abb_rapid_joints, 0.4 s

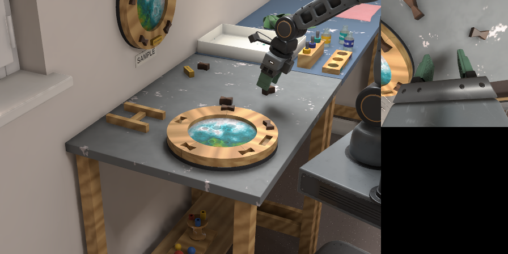R joints -3 -6 133 5 35 -12, 413 27 84, 32 7 -95, 19 -98 -1, 52. Torso joints 374. Base. Camera -475 1318 749, 60 -64 -47, -73 -68 -1
MoveAbsJ [-2.8,-6.3,132.8,5.1,35.0,-11.6], vmax, fine, tool0;
g_MoveTo 51.8;
Set_torso [373.9];
Set_base [0.0,0.0,0.0];

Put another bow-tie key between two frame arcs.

MoveAbsJ [6.6,4.5,123.8,-0.5,32.7,1.0], vmax, fine, tool0;
Set_base [-0.1,0.0,0.0];
